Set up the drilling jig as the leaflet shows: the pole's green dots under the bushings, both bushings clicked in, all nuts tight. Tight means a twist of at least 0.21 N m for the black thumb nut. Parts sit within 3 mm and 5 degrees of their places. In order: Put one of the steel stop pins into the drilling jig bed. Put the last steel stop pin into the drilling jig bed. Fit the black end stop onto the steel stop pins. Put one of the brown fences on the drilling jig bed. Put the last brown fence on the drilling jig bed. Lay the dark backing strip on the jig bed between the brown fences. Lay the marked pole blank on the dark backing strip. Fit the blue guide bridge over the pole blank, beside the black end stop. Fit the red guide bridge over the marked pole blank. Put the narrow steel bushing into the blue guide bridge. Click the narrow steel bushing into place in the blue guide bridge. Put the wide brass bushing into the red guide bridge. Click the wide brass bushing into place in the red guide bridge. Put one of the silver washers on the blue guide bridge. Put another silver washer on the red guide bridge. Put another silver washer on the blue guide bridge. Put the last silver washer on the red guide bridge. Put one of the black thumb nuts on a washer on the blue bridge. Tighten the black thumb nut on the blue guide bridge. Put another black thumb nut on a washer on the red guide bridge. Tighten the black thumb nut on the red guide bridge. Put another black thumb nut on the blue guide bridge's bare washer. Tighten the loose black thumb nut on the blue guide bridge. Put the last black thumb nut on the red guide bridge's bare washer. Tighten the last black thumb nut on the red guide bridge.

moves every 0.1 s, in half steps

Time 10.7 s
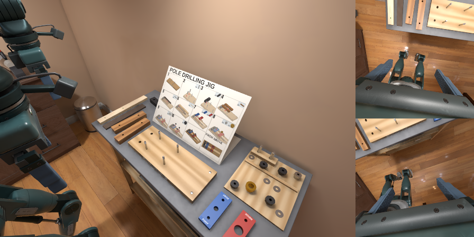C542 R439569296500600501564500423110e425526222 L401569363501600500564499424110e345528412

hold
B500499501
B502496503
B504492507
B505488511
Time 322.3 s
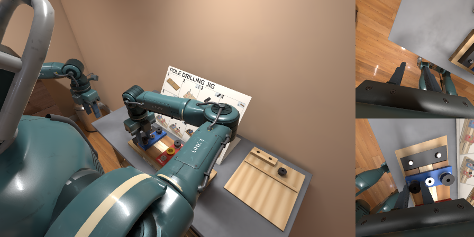C542 R463636369500600499573500568028e524574328 L403622397500600500588500452047e330565378

R500500500500546500500
R500500500500588500500
R500500500500604500500
R498500500500606498500
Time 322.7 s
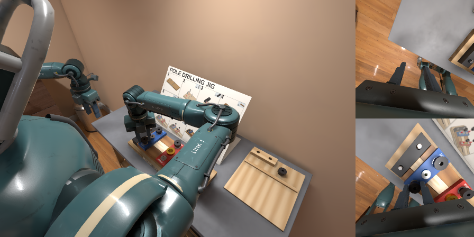C542 R463636369500600499599500510028e524575327 L403622397500600500588500452047e330565378

R498500500500608498500
R498500500502608498500
R498500500502606498500
R498500500500606498500
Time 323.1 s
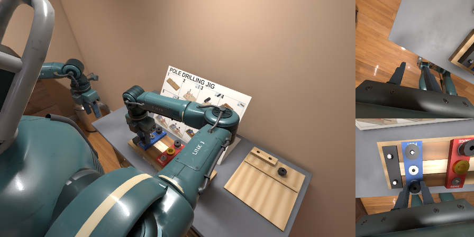C542 R463636369500600499575499434028e524577327 L403622397500600500588500452047e330565378

R498500500500608500500e498514500
R498500500500608500500
R498500500500608498500
R498500500500608498500
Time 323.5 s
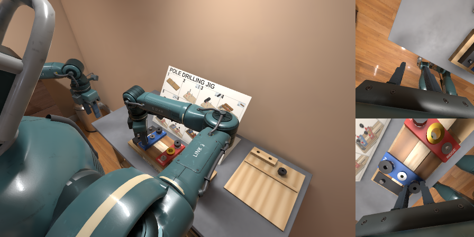C542 R463636369501600499502499400028e524579327 L403622397500600500588500452047e330565378

R498500502502608500500
R498500502502606500500
R498500502502608500500
R498498502502608500500
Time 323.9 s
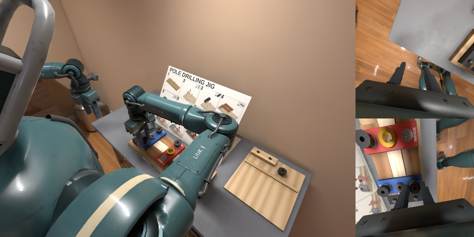C542 R463636369500600499428499431028e524582327 L403622397500600500588500452047e330565378

R498498502502608498500
R498498502502606498500e494518499
R498498502502606498500
R498498502502608498500
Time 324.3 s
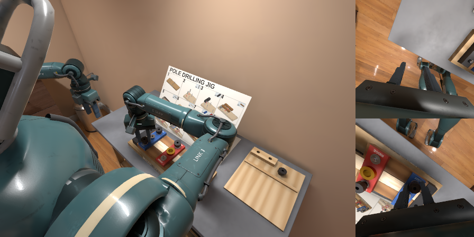C542 R463636369500600499400500505028e523585326 L403622397500600500588500452047e330565378

R497498504502608498500
R497498504502608498500
R497498504502608498500
R497498504502608498500
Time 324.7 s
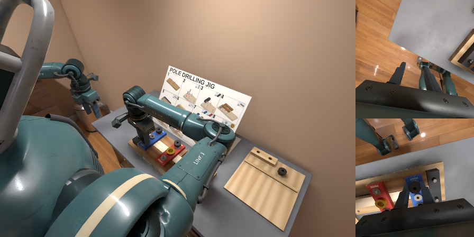C542 R463636369500600499436501577028e523589326 L403622397500600500588500452047e330565378

R499498504500608498500
R499498504500608500500
R499498504502608500500
R500498502502600500500
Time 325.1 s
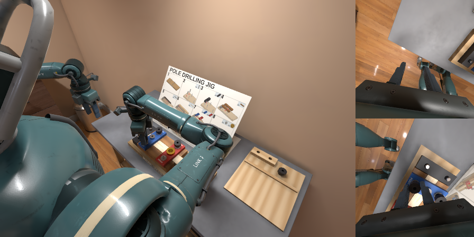C542 R463636369500600499504501600028e522592325 L403622397500600500588500452047e330565378

R498498502502560500500
R498498502500520500500
hold
hold
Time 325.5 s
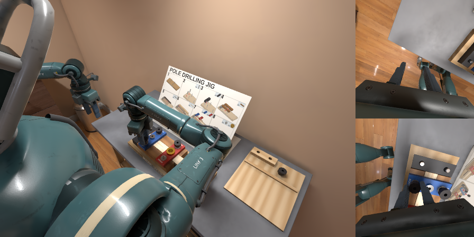C542 R463636369500600499531501595028e521594325 L403622397500600500588500452047e330565378

R500498502500498500510
R500498502502498500506
R500498502
R500500500500500500500
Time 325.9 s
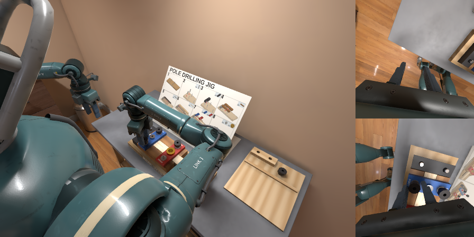C542 R463636369500600500530500595034e521594325 L403622397500600500588500452047e330565378

R500500500498492500500
R500500500498454500500
R500500500500414500500
R500500500500396500500
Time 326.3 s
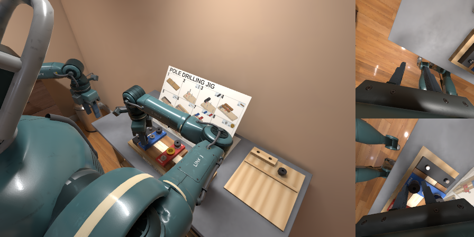C542 R463636369500600499486501599034e522592325 L403622397500600500588500452047e330565378

R500500498500392500500
R500500498500392500500
R500500500500392500500
R500500500500394500500
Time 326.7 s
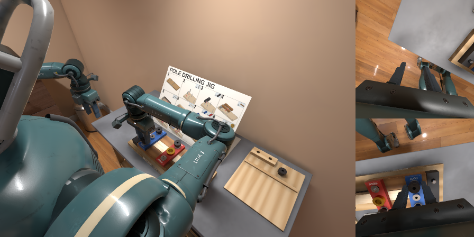C542 R463636369500600499424501565034e523588326 L403622397500600500588500452047e330565378

R500500500500394500500
R500500500498392500500
R500500500498392500500
R500500500500392502500
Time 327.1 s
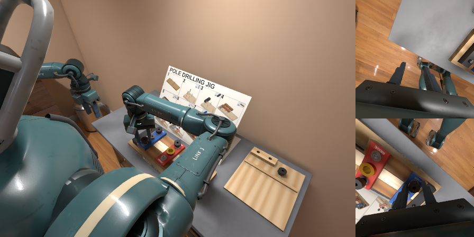C542 R463636369501600499402500478034e523584327 L403622397500600500588500452047e330565378

R500500500500392502500
R500500500500394500500
R500500500500394500500
R500500500500392500500
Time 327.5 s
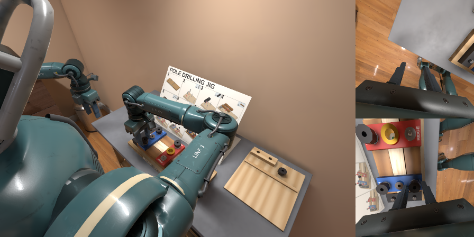C542 R463636369500600500449500414034e524581327 L403622397500600500588500452047e330565378

R500500500498392500500
R500500500498392500500
R500500500500392502500
R500500500500392502500
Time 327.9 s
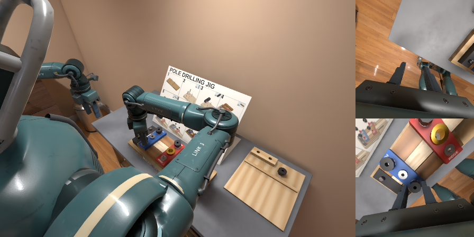C542 R463636369500600500529499404034e524579327 L403622397500600500588500452047e330565378

R500500500500392500500
R500500500498392500500
R500500498498392500500
R500500500500392500500
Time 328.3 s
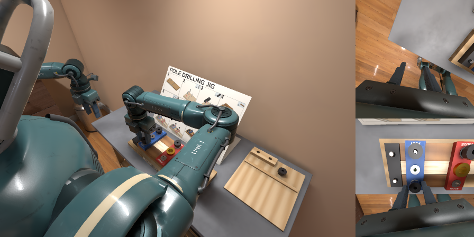C542 R463636369501600499590499457034e524577327 L403622397500600500588500452047e330565378

R500500500500392500500
R500500500498392500500
R500500500498392502500
R500500500500394502500
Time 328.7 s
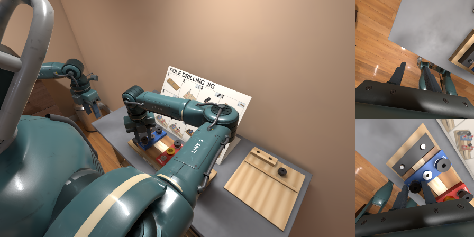C542 R463636369500600499593500537034e524575328 L403622397500600500588500452047e330565378

R502500500500400500500
R502500500500438500500
R500500500500480500500
hold
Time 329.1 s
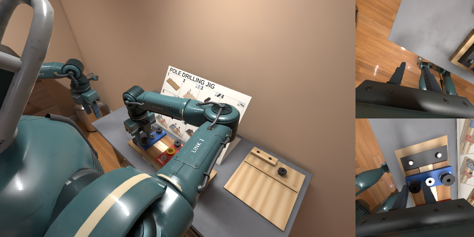C542 R463636369500600499573500569034e524574327 L403622397500600500588500452047e330565378

hold
R500500500500500500465
hold
hold
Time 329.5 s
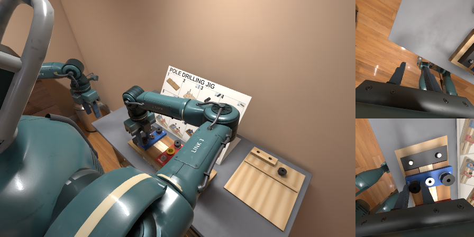C542 R463636369500600500573500569029e524574327 L403622397500600500588500452047e330565378

hold
R500500500500508500500
R500500500500546500500
R498500500500586500500
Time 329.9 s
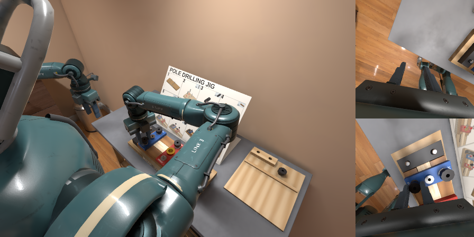C542 R463636369500600499587500549028e524575327 L403622397500600500588500452047e330565378

R498500500500604500500
R498500500500608500500
R498500500500608498500
R498500500500608498500
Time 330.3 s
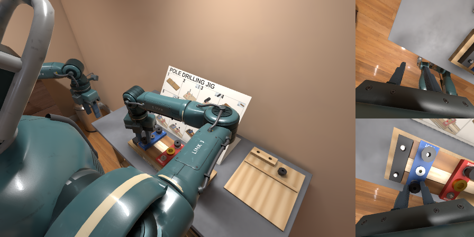C542 R463636369500600499595500469028e524576327 L403622397500600500588500452047e330565378

R498500500500606498500e498514500
R498500500500606498500
R498500500500608498500
R498500500500608500500
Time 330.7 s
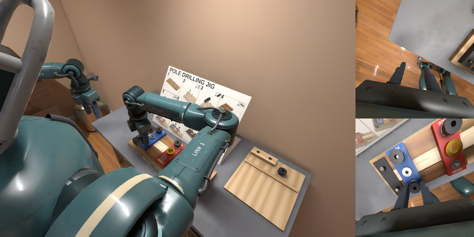C542 R463636369501600499542499409028e524578327 L403622397500600500588500452047e330565378

R498500500502606500500
R498500500502608500500
R498500502502608500500
R498500502502608500500
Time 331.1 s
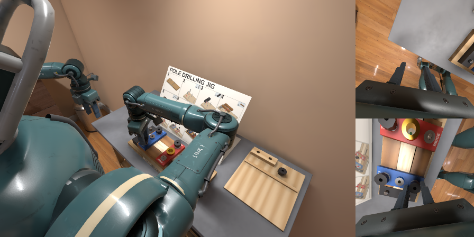C542 R463636369500600499462499407028e524581327 L403622397500600500588500452047e330565378

R498500502502608498500
R498500502502606498500
R498500502502606498500
R498498502502608498500
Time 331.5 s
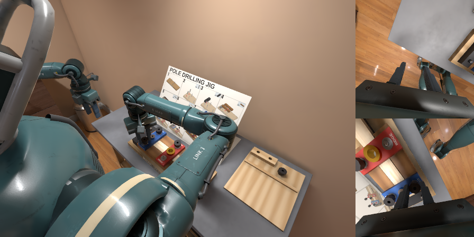C542 R463636369500600499411500455028e524583326 L403622397500600500588500452047e330565378

R498498502502608498500
R498498502502608498500
R498498502502608498500
R498498502502608498500
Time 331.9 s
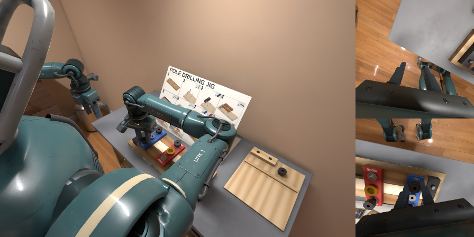C542 R463636369500600499407501536028e523586326 L403622397500600500588500452047e330565378

R498498502502608500500
R498498502500606500500
R498498502502606500500
R498498502502608500500e492524497
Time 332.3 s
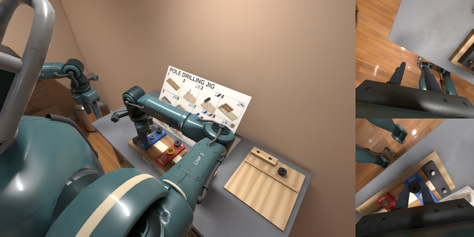C542 R463636369501600499472501596028e522589325 L403622397500600500588500452047e330565378

R498498502502608500500
R497498504502602500500
R497498504502564500500
R500498502500526500500
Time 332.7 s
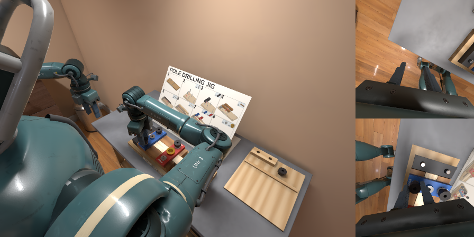C542 R463636369501600499529501596029e521594325 L403622397500600500588500452047e330565378

hold
hold
R502498502502500500510
R502498502502500500506
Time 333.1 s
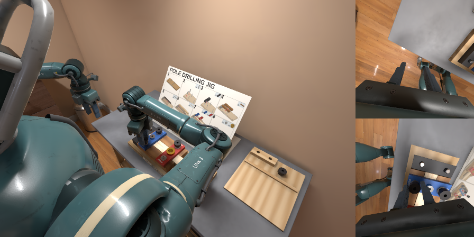C542 R463636369500600499530501595030e521594325 L403622397500600500588500452047e330565378

hold
hold
R500500500500494500500
R500500498498462500500
